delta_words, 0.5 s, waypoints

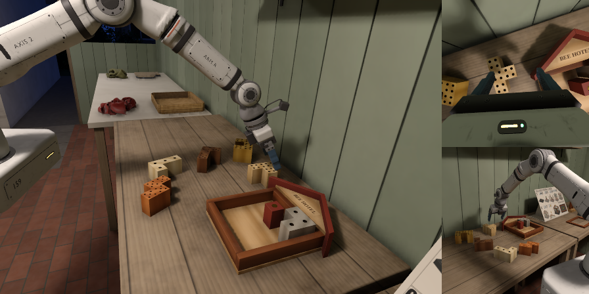R 170 351 733, 44 90 7, 14 0 -99, 91. Camera 459, 2 40 92, 100 -4 0

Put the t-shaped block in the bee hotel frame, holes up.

R left 2 down 25 away 36 ccw 12 tipright 1
